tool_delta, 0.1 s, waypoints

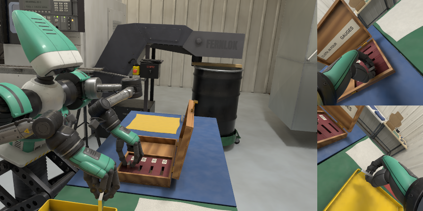R -122 394 562, 5 100 1, 100 -5 3, 4, tips 16 36 124, 24 55 125, 7 55 125, -10 43 56, -22 42 51. L -84 450 835, 6 100 -2, -99 6 15, 16, tips 15 -31 124, 24 -63 126, 7 -62 125, -10 -40 61, -22 -40 54. Base. Camera 1344, 1 27 96, 100 -5 0

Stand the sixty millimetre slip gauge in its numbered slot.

R548532501500500500496t502514495i498492497m499495498r500500500l500500500 L471490455500498500501t500499500i500500500m499499500r500500502l500501504 B500500500
